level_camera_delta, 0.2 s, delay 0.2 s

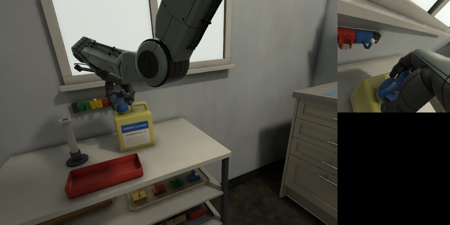R -230 197 730, 0 100 1, 54 -1 84, 60, tips 19 17 149, 31 95 150, 9 95 150, -13 48 79. Camera 414, -3 33 94, 100 8 0

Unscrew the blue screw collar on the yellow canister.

R500500500499495500485t500505500i500490500m500490500r500500500
